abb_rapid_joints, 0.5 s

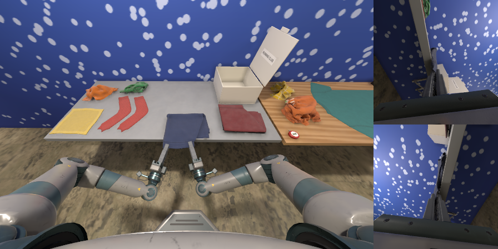R joints 43 23 -115 99 -64 -88 24, 550 -21 8, 96 26 10, 10 0 -99, 7. L joints 43 35 -117 104 -69 -87 31, 535 122 5, 96 -26 9, -9 1 100, 5. Torso joints 728. Base. Head 0 49. Camera 133 1 670, 66 0 -75, 0 -100 0
T_ROB_R: MoveAbsJ [42.6,22.7,-114.7,98.8,-63.7,-88.4,24.2], vmax, fine, tool0;
T_ROB_R: g_MoveTo 7.5;
T_ROB_L: MoveAbsJ [42.8,34.9,-117.2,104.0,-69.1,-87.0,30.7], vmax, fine, tool0;
T_ROB_L: g_MoveTo 4.9;
Set_torso [727.6];
Set_base [0.0,0.0,0.0];
Set_head [0.0,48.6];

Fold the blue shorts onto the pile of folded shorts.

T_ROB_R: MoveAbsJ [42.4,22.8,-114.6,98.6,-63.4,-88.1,24.4], vmax, fine, tool0;
T_ROB_R: g_MoveTo 4.5;
T_ROB_L: g_MoveTo 0.0;
Set_base [0.0,-0.1,0.0];
